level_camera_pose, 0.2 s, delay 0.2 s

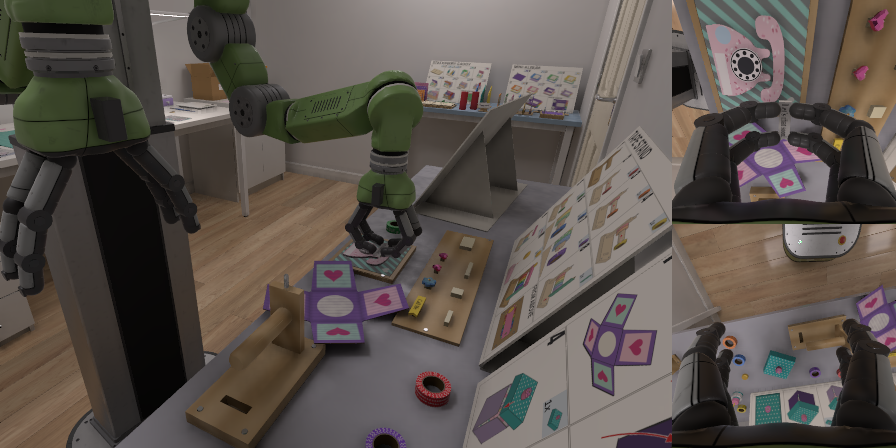R -207 180 345, 0 100 0, 60 0 80, 126, tips 18 -74 147, 18 74 147, -18 74 147, -18 -74 147. L 90 337 633, 0 100 -1, 90 -1 -45, 8, tips 18 12 130, 18 -11 130, -18 -11 131, -18 12 130. Base. Camera 1186, 1 41 91, 100 -3 0
R448545336500600500560500580126t500500500i500500500m500500500r500500500 L522584408500600499590499455008t500500500i500500500m500500500r500500500 B500500500

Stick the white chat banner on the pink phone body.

L512587424500600500589500455000t500495497i500509495m500510495r500489494
